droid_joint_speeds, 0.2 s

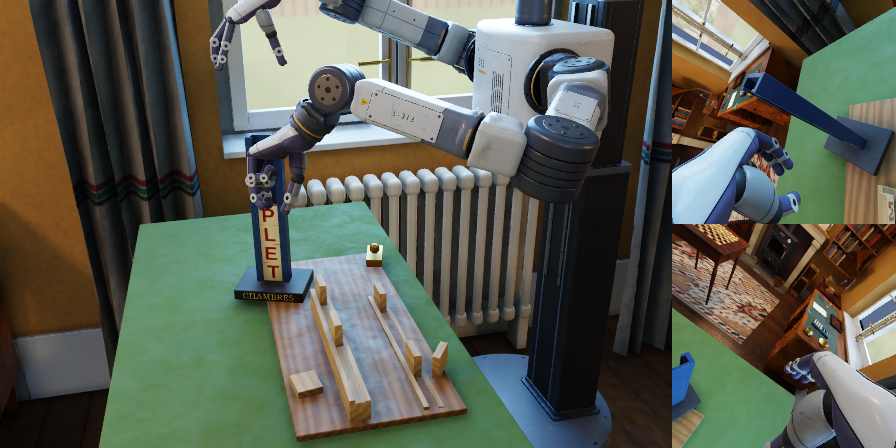R joints 114 12 -81 72 -104 91 -121, 625 6 409, 0 0 -100, 100 0 0, 96, tips 15 -12 123, 21 106 124, 4 106 125, -13 107 122, -28 104 102. L joints 81 57 -68 96 80 -65 -13, 625 269 221, 19 17 -97, -68 73 -1, 26, tips 15 -26 124, 23 -67 125, 7 -68 125, -10 -40 66, -21 -39 59. Torso joints 625. Camera 730 1266 607, -18 -90 -39, -98 21 -3

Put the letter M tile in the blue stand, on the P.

[0.01, 0.00, 0.00, -0.01, 0.00, 0.00, -0.01, 0.00, 0.000, 0.000, 0.000, 0.000, 0.000, 0.000, 0.000, 0.000, 0.000, 0.000, 0.000, 0.000, 0.000, 0.000, 0.000, -0.13, 0.14, -0.28, 0.56, -0.97, -0.10, 1.63, 0.73, 0.000, 0.000, 0.000, 0.000, 0.000, 0.000, 0.000, 0.000, 0.000, 0.000, 0.000, 0.000, 0.000, 0.000, 0.000, -0.004]
